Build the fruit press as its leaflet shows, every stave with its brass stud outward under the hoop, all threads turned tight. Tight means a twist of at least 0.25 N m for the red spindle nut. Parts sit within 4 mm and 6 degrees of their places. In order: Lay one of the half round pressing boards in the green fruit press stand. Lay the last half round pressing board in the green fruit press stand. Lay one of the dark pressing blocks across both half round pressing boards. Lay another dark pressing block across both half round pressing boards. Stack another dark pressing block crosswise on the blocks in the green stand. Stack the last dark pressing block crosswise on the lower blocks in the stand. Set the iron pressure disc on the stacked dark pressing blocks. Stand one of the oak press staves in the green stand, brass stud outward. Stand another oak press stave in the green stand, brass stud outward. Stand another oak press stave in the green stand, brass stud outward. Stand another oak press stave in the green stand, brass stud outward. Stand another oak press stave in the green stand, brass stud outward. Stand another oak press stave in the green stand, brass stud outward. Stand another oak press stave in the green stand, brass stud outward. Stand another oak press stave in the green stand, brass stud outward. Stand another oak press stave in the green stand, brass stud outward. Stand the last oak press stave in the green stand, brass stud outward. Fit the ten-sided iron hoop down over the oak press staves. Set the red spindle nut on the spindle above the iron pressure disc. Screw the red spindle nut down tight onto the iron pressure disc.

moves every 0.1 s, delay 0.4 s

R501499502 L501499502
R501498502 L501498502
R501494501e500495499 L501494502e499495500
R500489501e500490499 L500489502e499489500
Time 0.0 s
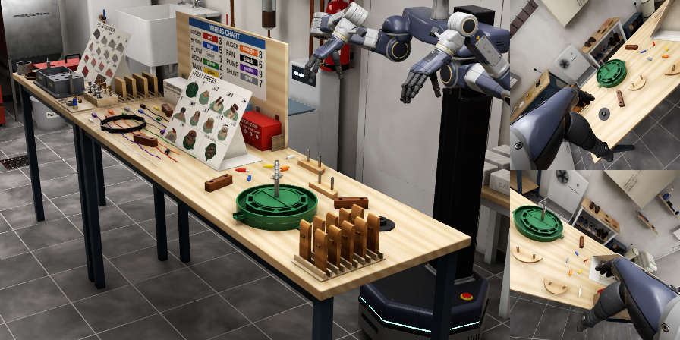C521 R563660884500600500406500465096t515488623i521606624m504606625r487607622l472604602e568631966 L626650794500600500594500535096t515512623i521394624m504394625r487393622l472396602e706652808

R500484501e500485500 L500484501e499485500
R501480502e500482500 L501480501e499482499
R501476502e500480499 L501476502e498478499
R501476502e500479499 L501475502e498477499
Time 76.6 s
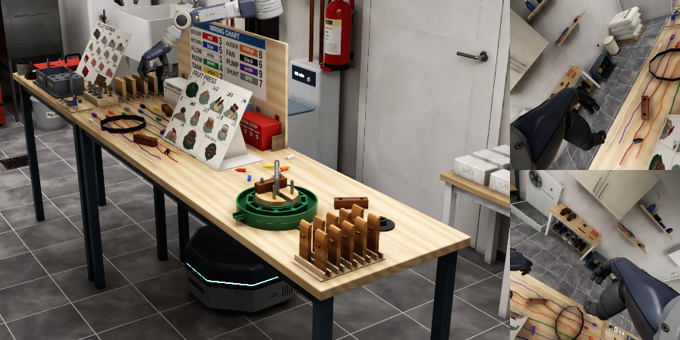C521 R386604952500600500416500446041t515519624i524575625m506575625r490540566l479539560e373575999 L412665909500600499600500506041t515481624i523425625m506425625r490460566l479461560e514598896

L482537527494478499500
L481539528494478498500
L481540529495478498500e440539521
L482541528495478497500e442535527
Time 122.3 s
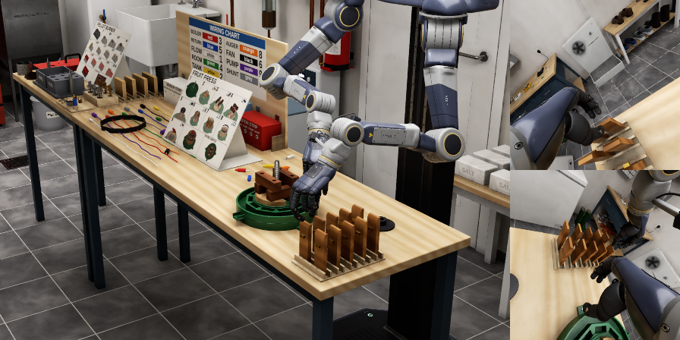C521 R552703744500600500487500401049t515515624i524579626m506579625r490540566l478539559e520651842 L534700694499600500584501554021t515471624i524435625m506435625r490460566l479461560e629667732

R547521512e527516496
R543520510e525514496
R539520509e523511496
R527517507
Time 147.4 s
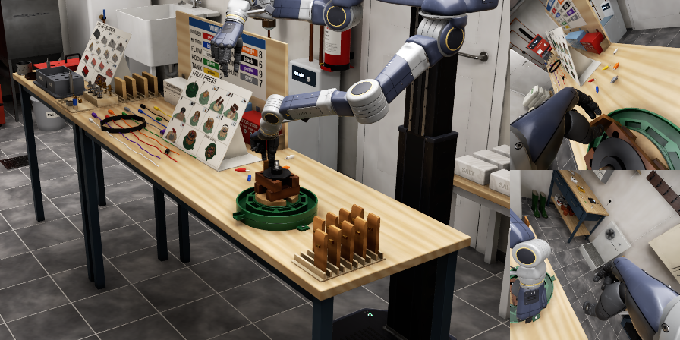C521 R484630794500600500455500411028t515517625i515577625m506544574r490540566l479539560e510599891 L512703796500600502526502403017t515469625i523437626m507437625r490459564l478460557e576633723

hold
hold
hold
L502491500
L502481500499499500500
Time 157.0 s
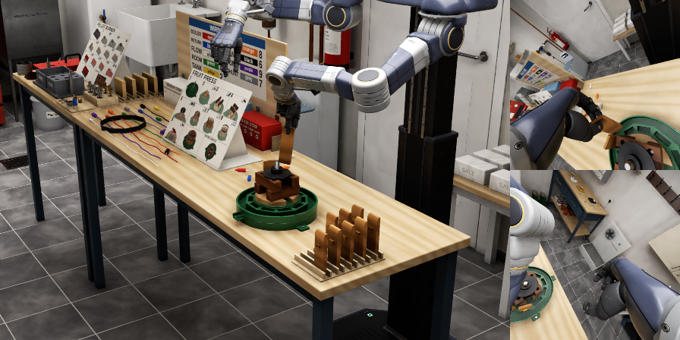C521 R484630794500600500455500411028t515517625i515577625m506544574r490540566l479539560e510599891 L528678794490599506465502406007t515464624i523442626m507442625r490457556l478458551e577624716

L501504500500500500500
hold
L502499499
hold
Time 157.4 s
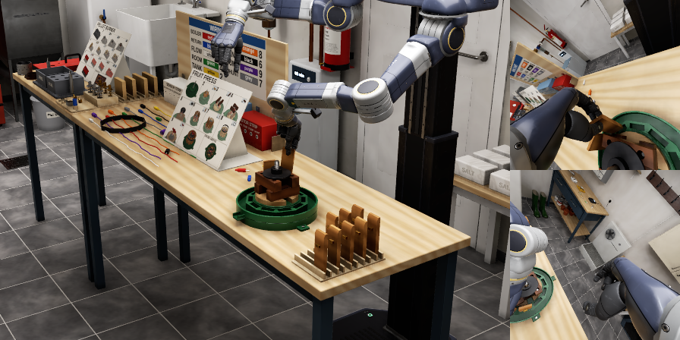C521 R485630794500600500455500411028t515517625i515577625m506544574r490540566l479539560e510599891 L528693794489599506466502406007t515464624i523442626m507442625r490457556l478458551e579631718

hold
hold
L502499499
hold
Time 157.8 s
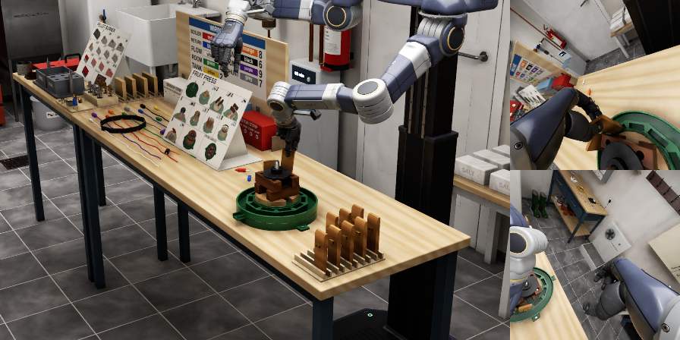C521 R485630794500600500455500411028t515517625i515577625m506544574r490540566l479539560e510599891 L528694794489599506466502406007t515464624i523442626m507442625r490457556l478458551e579632719

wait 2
L501499500500501500500
L501500500501502499500
L501501500501502499500
L501503500
L501505500
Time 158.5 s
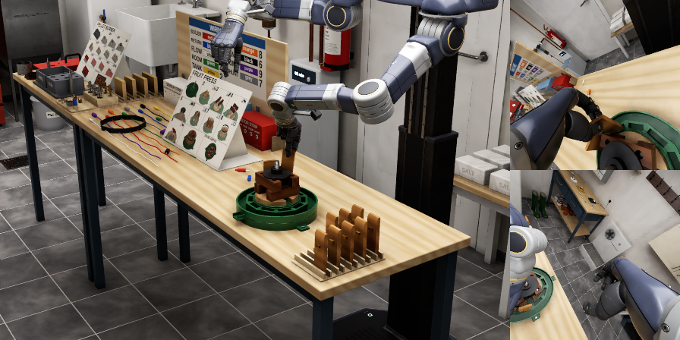C521 R485630794500600500455500411028t515517625i515577625m506544574r490540566l479539560e510599891 L528694794489599506465502406007t515464624i523442626m507442625r490457556l478458551e579632719

L502505500
L502503499
L501502498
L500502497
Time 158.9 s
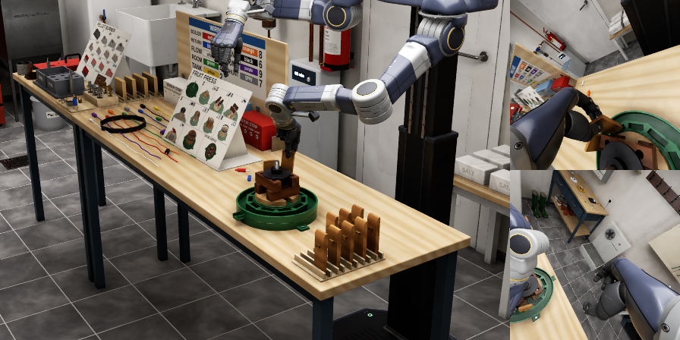C521 R484630794500600500455500411028t515517625i515577625m506544574r490540566l479539560e510599891 L528695794491599507463503407007t515464624i523442626m507442625r490457556l478458551e578633720

L501501498
L503501499
L504501499t502482493i499511495
L504501499
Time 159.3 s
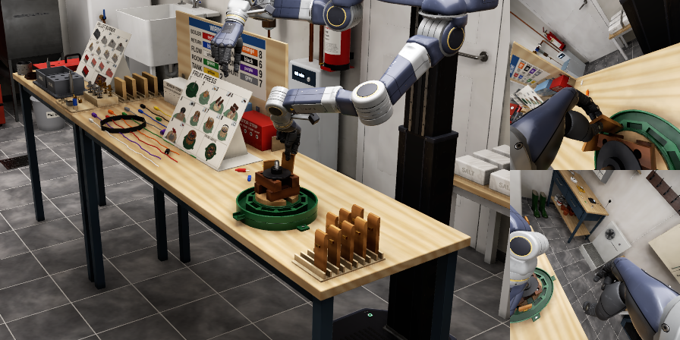C521 R485630794500600500455500411028t515517625i515577625m506544574r490540566l479539560e510599891 L528697794491599507463503407007t515464624i523442626m507442625r490457556l478458551e579634720

hold
L502501500500500499500
L500502501
L499503502499500498500
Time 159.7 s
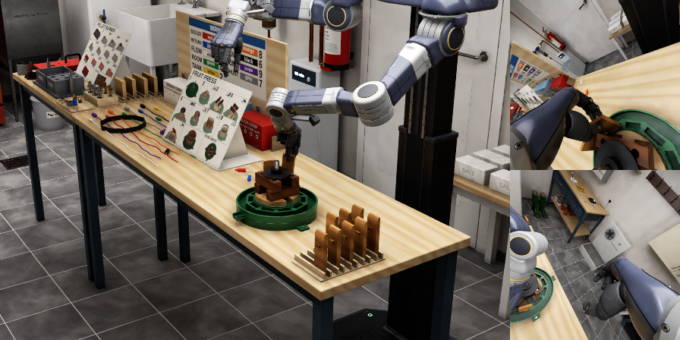C521 R485630794500600500455500411028t515517625i515577625m506544574r490540566l479539560e510599891 L528697793491599507463503407007t515464624i524443625m507442625r490457556l478458551e579634720

L498503502499500497500
L498503501499500497500
L498503501499500498500
L498503501499500498500
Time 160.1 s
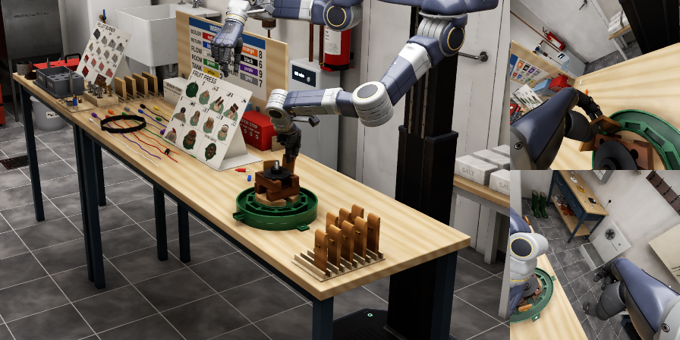C521 R485630794500600500455500411028t515517625i515577625m506544574r490540566l479539560e510599891 L528698793492599507463503407007t515464624i524443625m507442625r490457556l478458551e579634720

L498504501499500497500
L499504501499500497500
L499504501499500498500
L499503501499500499500t501490497i499505498m499505498
